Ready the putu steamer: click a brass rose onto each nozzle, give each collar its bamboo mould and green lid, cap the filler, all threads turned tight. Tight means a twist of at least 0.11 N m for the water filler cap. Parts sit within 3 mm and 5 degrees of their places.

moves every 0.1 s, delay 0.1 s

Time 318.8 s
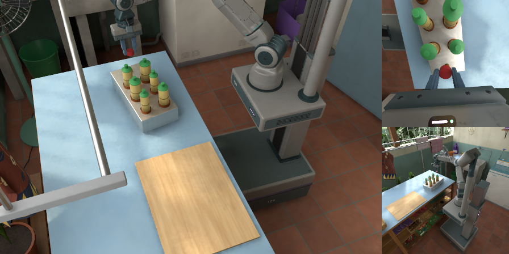C548 R435731557500600500410500457031e515672594

R491549513
R496536505
R500519501
hold
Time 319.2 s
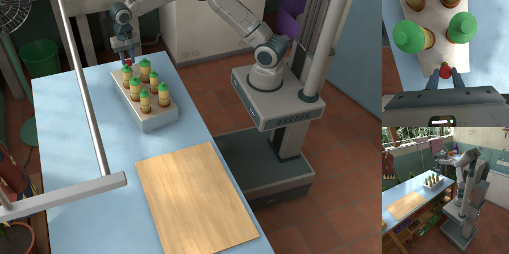C548 R431749562500600500410500456031e511680599

hold
hold
R500500499
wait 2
R500500499
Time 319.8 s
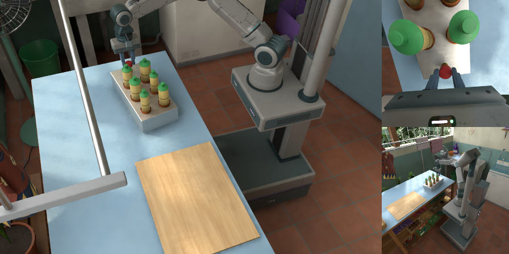C548 R431750562500600500410500456031e511680599

hold
hold
hold
R501507501
R502513502
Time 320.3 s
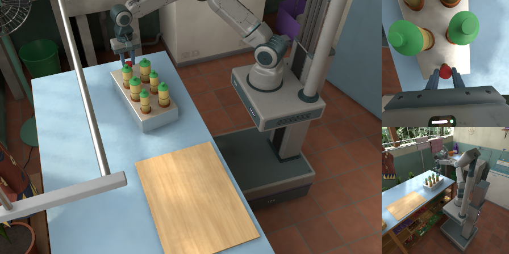C548 R431750562500600500410500456031e510680599

R501515502
R501512501
R500510500
R500507500500502500500
